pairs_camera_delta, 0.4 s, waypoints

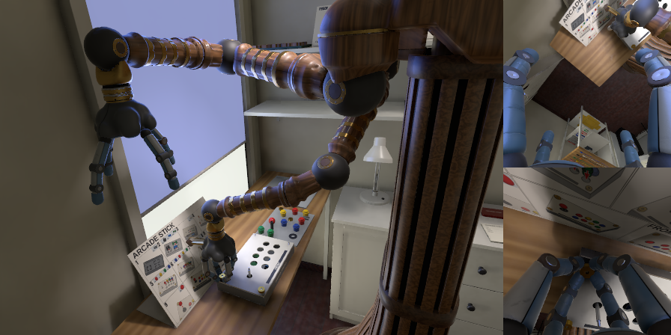R -112 410 1113, 7 92 39, 82 -28 51, 20, tips 0 -21 180, 19 0 179, 1 19 179, -20 -1 178. L -270 20 699, 7 92 39, 47 -38 80, 195, tips 0 110 179, 110 0 179, 0 -110 179, -110 0 179. Base. Camera 1722, -7 -92 -39

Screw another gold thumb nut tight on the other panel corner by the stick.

R: position x=+0 y=-1 z=+1 rotation rx=-0.3 ry=-6.2 rz=-2.4 grip=+3 thumb thumb_x=+0 thumb_y=-2 thumb_z=-1 index index_x=+3 index_y=+0 index_z=+0 middle middle_x=+0 middle_y=+2 middle_z=-1 ring ring_x=-3 ring_y=-1 ring_z=+0 | L: position x=+0 y=+0 z=+0 rotation rx=+0.0 ry=+0.0 rz=+0.1 | base forward=+0 left=+0 turn_left=+0.0
